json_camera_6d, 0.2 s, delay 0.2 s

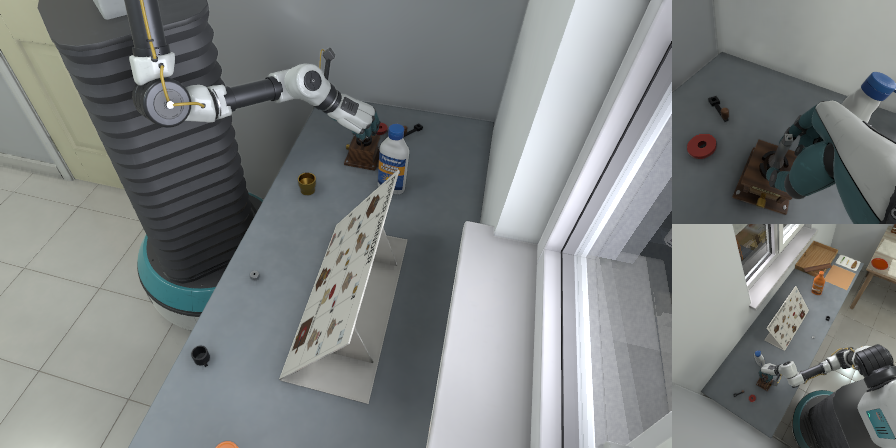R 72 -239 1245, 20 36 91, 93 21 -29, 17, tips 15 24 125, 15 70 126, 6 43 73, -10 40 65, -22 40 58. Base. Camera 873, -2 -66 -75
{"arm": {"position": [0.072, -0.239, 1.245], "rotation": [0.296, -0.908, 0.297, 0.934, 0.210, -0.289], "gripper": 0.017, "thumb": [0.015, 0.024, 0.125], "index": [0.015, 0.070, 0.126], "middle": [0.006, 0.043, 0.073], "ring": [-0.010, 0.040, 0.065], "little": [-0.022, 0.040, 0.058]}, "base": [0.000, 0.000, 0.000]}

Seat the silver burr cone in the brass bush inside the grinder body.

{"arm": {"position": [0.073, -0.240, 1.241], "rotation": [0.317, -0.901, 0.295, 0.937, 0.248, -0.247], "gripper": 0.017, "thumb": [0.016, 0.024, 0.125], "index": [0.015, 0.069, 0.126], "middle": [0.006, 0.043, 0.074], "ring": [-0.010, 0.041, 0.065], "little": [-0.021, 0.039, 0.059]}, "base": [0.000, 0.000, 0.000]}
